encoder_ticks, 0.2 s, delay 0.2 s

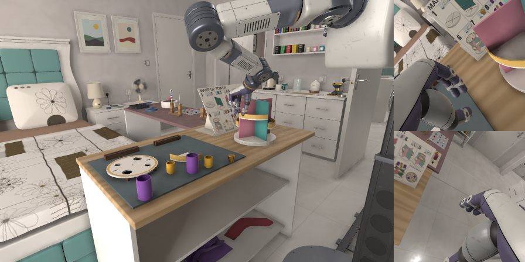R joints 107 96 -66 129 -86 92 -146, 370 -390 543, 0 0 -100, 100 0 0, 96, tips 15 -12 123, 21 106 124, 4 106 125, -13 107 122, -28 104 102. L joints 72 63 -114 136 6 -67 95, 416 211 194, 12 1 -99, -99 7 -12, 23, tips 15 -28 125, 24 -66 125, 6 -66 125, -10 -40 66, -22 -39 60. Torso joints 858. Base. Camera -324 876 403, 82 -49 -29, -51 -86 -3
3267,3139,1296,3516,1072,3094,382,96,15,-12,123,21,106,124,4,106,125,-13,107,122,-28,104,102,2866,2770,747,3594,2113,1283,3131,23,15,-28,125,24,-66,125,6,-66,125,-10,-40,66,-22,-39,60,858,0,0,2048

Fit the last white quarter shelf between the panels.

3267,3139,1297,3515,1072,3095,382,96,15,-12,123,21,106,124,4,106,125,-13,107,122,-28,104,102,2827,2757,800,3554,2208,1071,3346,23,15,-28,125,23,-66,125,7,-67,125,-10,-40,66,-21,-39,59,857,0,0,2048
